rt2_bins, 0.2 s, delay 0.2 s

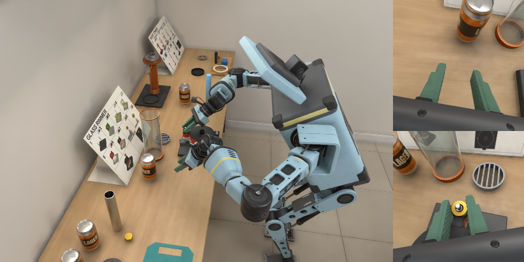R 605 -26 122, 70 30 -65, 39 -92 0, 23. L 587 247 134, 65 -10 -76, -15 -99 0, 38. Base. Camera 373 1235 1146, 11 -77 -63, -99 -14 0

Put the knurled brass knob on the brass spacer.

0 127 127 132 128 128 128 172 129 132 127 128 128 130 166 128 128 128
